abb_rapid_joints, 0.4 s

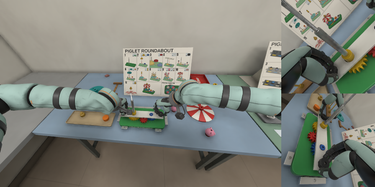R joints 101 50 -84 100 99 -50 24, 548 -6 53, -1 -1 -100, 45 89 -2, 21, tips 12 22 104, 20 57 105, 5 55 105. L joints 97 72 -86 125 76 -84 114, 532 183 54, -1 1 -100, -100 -7 1, 20, tips 14 -23 104, 20 -56 105, 5 -56 105. Torso joints 137. Base. Head 11 26. Camera 230 18 469, 73 17 -67, 18 -98 -5
T_ROB_R: MoveAbsJ [100.5,50.1,-83.8,99.9,98.8,-49.9,24.2], vmax, fine, tool0;
T_ROB_R: g_MoveTo 21.1;
T_ROB_R: Set_thumb [11.6,22.4,104.2];
T_ROB_R: Set_index [19.6,56.9,104.9];
T_ROB_R: Set_middle [5.3,55.4,104.8];
T_ROB_L: MoveAbsJ [97.1,72.0,-85.7,125.1,75.6,-84.3,113.9], vmax, fine, tool0;
T_ROB_L: g_MoveTo 20.4;
T_ROB_L: Set_thumb [13.5,-23.1,104.1];
T_ROB_L: Set_index [20.0,-55.6,105.0];
T_ROB_L: Set_middle [5.0,-56.5,105.3];
Set_torso [136.6];
Set_base [0.0,0.0,0.0];
Set_head [10.9,26.2];

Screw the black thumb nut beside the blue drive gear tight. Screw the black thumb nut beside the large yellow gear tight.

T_ROB_R: MoveAbsJ [108.5,44.9,-91.5,108.4,76.7,-74.0,103.5], vmax, fine, tool0;
T_ROB_R: g_MoveTo 5.2;
T_ROB_R: Set_thumb [14.3,34.5,101.0];
T_ROB_R: Set_index [19.6,51.8,104.0];
T_ROB_R: Set_middle [5.3,49.2,102.7];
T_ROB_L: MoveAbsJ [91.9,80.2,-82.5,117.6,89.7,-46.6,35.2], vmax, fine, tool0;
T_ROB_L: g_MoveTo 4.7;
T_ROB_L: Set_thumb [12.8,-34.4,100.9];
T_ROB_L: Set_index [18.9,-49.3,103.3];
T_ROB_L: Set_middle [5.4,-48.5,102.3];
Set_base [0.0,-0.1,0.0];
